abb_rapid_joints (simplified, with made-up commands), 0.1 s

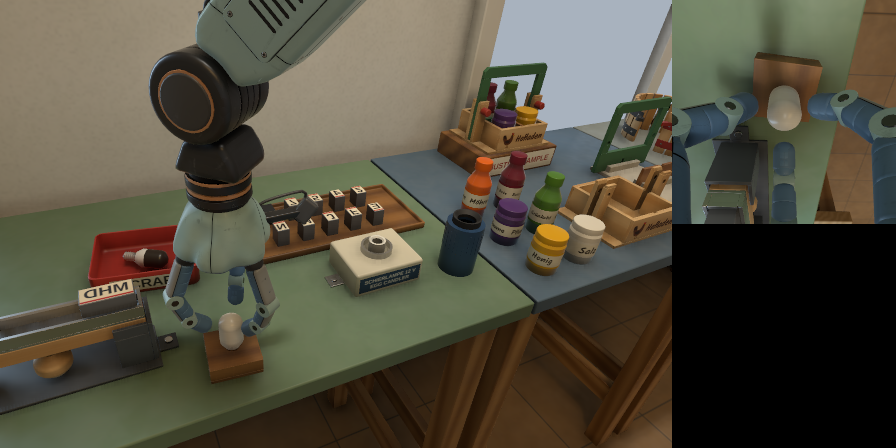R joints -58 47 86 -9 43 -107, 279 492 74, 0 0 -100, -99 14 0, 41, tips 0 -29 146, 24 14 146, -24 14 146. Torso joints 282. Base. Camera -115 437 453, 83 -12 -55, -10 -99 6
MoveAbsJ [-58.3,47.0,86.4,-9.3,42.8,-106.8], v10, fine, tool0;
g_MoveTo 40.6;
Set_thumb [0.0,-29.3,145.5];
Set_index [24.1,14.0,145.8];
Set_middle [-23.9,13.9,145.6];
Set_torso [281.8];
Set_base [0.0,0.0,0.0];

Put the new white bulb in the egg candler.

MoveAbsJ [-58.1,48.7,86.1,-9.5,41.4,-118.7], v100, fine, tool0;
g_MoveTo 24.8;
Set_thumb [0.0,-21.4,143.2];
Set_index [13.5,8.2,141.5];
Set_middle [-13.8,8.1,141.7];
Set_base [-0.1,-0.2,0.0];
